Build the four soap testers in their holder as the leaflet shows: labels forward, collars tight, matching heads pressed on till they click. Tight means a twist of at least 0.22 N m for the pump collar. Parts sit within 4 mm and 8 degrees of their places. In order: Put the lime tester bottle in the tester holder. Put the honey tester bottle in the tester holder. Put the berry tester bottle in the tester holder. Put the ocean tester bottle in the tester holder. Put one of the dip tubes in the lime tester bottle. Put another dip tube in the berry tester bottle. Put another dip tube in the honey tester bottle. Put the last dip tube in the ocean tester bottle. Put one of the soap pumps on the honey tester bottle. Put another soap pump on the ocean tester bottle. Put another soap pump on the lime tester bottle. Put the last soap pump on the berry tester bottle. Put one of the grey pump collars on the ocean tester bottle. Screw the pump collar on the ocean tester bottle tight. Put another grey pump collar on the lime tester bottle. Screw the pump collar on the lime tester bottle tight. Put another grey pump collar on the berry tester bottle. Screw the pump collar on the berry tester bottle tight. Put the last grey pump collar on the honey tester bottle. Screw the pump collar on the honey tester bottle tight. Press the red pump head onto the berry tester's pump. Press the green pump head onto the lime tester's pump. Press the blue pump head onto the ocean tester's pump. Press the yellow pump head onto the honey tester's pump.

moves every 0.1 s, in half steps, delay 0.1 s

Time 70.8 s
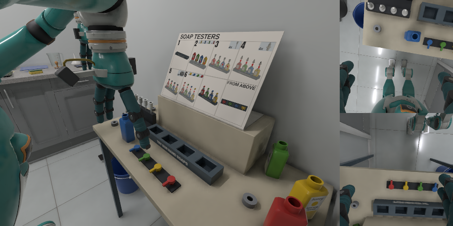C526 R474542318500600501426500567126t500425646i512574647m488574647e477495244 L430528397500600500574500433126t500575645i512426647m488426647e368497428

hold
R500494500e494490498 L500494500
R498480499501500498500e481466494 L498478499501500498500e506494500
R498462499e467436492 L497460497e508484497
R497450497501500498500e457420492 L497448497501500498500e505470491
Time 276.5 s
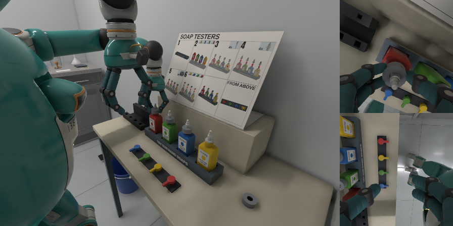C526 R474538339500600500431500428049t500467645i512532647m488532646e500469270 L484572402500600502586501449026t500521645i512477646m488478646e426504447

L499504502500618500500
L499504502501618498500
L499504502500618500500
L497502503500618500500
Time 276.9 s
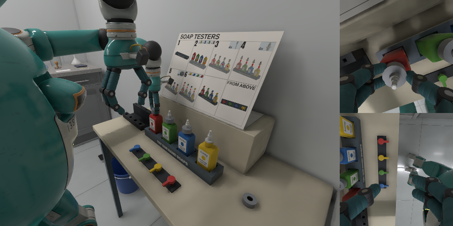C526 R474538339500600500431500428049t500467645i512532647m488532646e500469270 L484572402501600501513501401026t500521645i512478646m488478646e425504448

L499502504500618500500
L500504503501618498500
L500504503501618498500
L500502503500610500500e499498502
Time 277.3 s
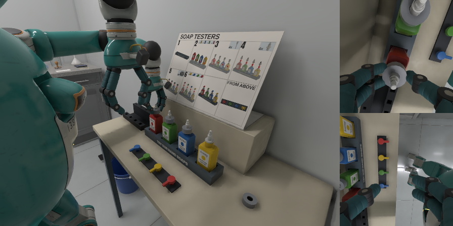C526 R474538339500600500431500428049t500467645i512532647m488532646e500469270 L483572402502600500431501428026t500521645i512478646m488478646e425505449

L500502503500568500500
hold
hold
L502502501500500500500
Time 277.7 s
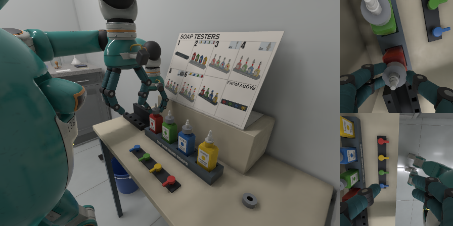C526 R474538339500600500431500428049t500467645i512532647m488532646e500469270 L483572402501600499408501462026t500521645i512478646m488478646e424505449

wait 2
Lt500482493i500516494m500514496
L500502500500500500500t500494498i500506498m500505499
Lt500501500i500499500m500499500
Lt500502500i500498500m500498500
L502502501501502498500t500503500i500497500m500497500
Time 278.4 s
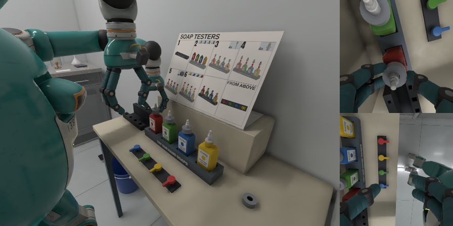C526 R474538339500600500431500428049t500467645i512532647m488532646e500469270 L483572402501600499407500463028t500523645i512477646m488478646e424505449

L502502501500494500500t500504500i500496500m500496500
L501500498500450500500t500510500i500491500m500490500
L501500498500406500500i500493500m500493500
L501500498500388500500t500506500
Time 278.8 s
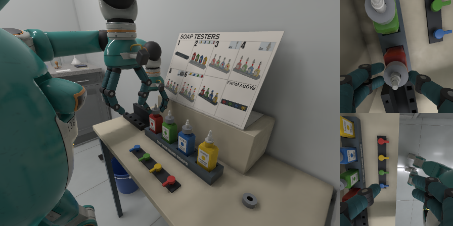C526 R474538339500600500431500428049t500467645i512532647m488532646e500469270 L483572403501600499414501449038t500528645i512472647m488473646e424505449

L501500498500382500500
L501500498499382502500
L500500500499382502500e504492495
L502500501500382500500
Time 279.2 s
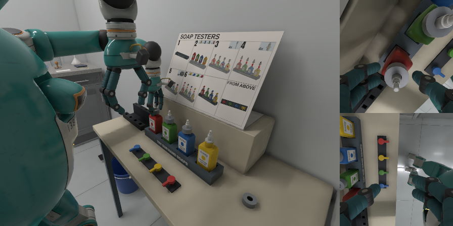C526 R474538339500600500431500428049t500467645i512532647m488532646e500469270 L484572402501600500484501401049t500533645i512467647m488468646e425505448

L502500501500382500500
L500502500499382502500
L500500500499382502500m500499500
L502500501500382500500
